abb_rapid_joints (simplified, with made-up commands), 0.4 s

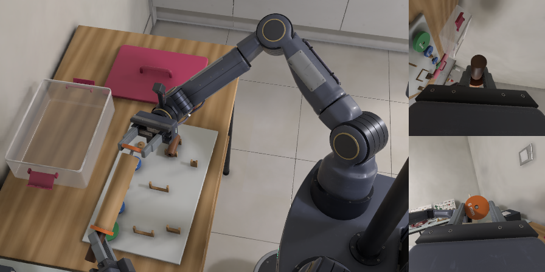R joints 29 63 42 86 64 57 51, 572 7 267, 16 95 27, 98 -12 -15, 55. L joints 74 79 77 102 22 18 -7, 583 217 185, 71 -70 7, 25 35 90, 25. Torso joints 502. Base. Camera 202 624 1303, 17 -55 -81, -95 -30 0
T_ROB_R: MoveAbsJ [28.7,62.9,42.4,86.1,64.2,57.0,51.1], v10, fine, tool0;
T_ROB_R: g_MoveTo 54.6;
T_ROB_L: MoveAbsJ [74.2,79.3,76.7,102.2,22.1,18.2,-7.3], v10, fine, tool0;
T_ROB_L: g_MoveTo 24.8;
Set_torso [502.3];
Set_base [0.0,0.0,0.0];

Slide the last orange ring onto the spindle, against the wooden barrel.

T_ROB_R: MoveAbsJ [27.5,63.5,42.7,85.9,64.8,55.8,50.5], v30, fine, tool0;
T_ROB_R: g_MoveTo 45.0;
T_ROB_L: MoveAbsJ [74.2,79.6,76.8,102.2,22.1,18.2,-7.4], v10, fine, tool0;
T_ROB_L: g_MoveTo 0.0;
Set_base [0.0,0.1,0.0];
